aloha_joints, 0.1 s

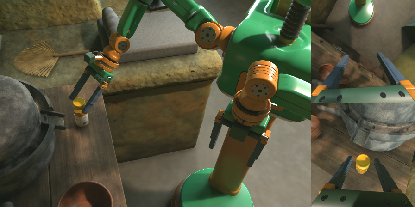R joints 37 119 -90 110 -54 -9 -21, 292 -491 101, 67 -23 -70, -33 -94 -1, 62. L joints 114 6 -83 81 -67 103 -101, 330 -5 267, 0 0 -100, 0 100 0, 80. Torso joints 773. Camera 779 18 881, -59 -29 -75, -50 87 5
[1.989, 0.111, -1.444, 1.411, -1.178, 1.794, -1.767, 1.00, 0.647, 2.073, -1.574, 1.925, -0.945, -0.149, -0.361, 0.77, 0.773]

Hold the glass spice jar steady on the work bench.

[1.989, 0.110, -1.445, 1.409, -1.178, 1.794, -1.768, 1.00, 0.742, 2.003, -1.749, 1.914, -1.019, -0.343, -0.344, 0.77, 0.773]
